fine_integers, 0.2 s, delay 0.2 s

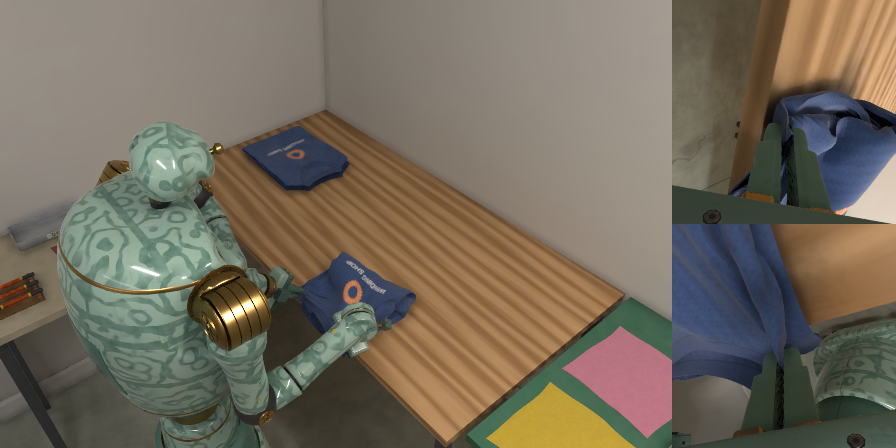R 382 -122 33, 15 47 -87, -17 -86 -49, 3. L 396 100 28, 76 0 -65, 65 1 76, 6. Base. Camera -234 -895 1245, 47 61 -64, 78 -62 -2
38199,-12179,3258,-26205,2765,-1362,335,39554,10026,2808,17032,17096,7805,639,0,0,0

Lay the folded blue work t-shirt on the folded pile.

38188,-12274,3265,-26207,2765,-1356,1836,39560,10055,2802,17027,17115,7825,673,-3,-2,0
